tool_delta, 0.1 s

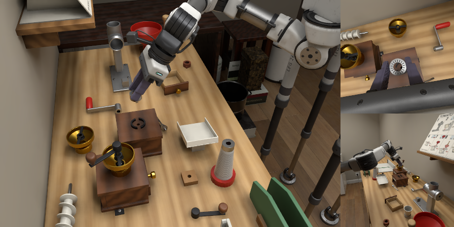R -99 508 675, -56 82 -11, -21 -1 98, 33. Camera 714, 0 66 75, 100 0 0

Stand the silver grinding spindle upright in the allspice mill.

R495500507500500500467
